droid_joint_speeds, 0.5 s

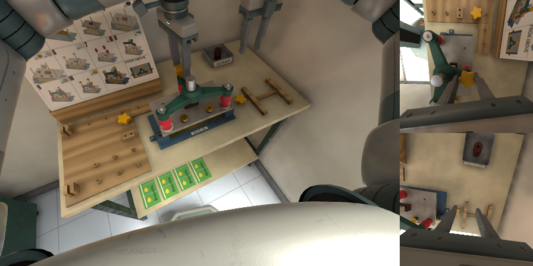R joints 96 44 -85 85 94 -99 27, 674 -318 188, 0 0 -100, 26 -97 0, 56. L joints 96 9 -84 87 96 -97 -166, 597 -50 188, 0 0 -100, 91 42 0, 47. Torso joints 689. Base. Camera 124 -16 549, 51 -10 -85, -20 -98 0

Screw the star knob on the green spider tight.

[0.00, 0.00, 0.00, 0.00, 0.00, 0.00, 0.00, 0.56, 0.01, 0.00, -0.01, 0.00, 0.01, 0.01, 0.07, 0.51, 0.000, 0.000, 0.000, 0.000]
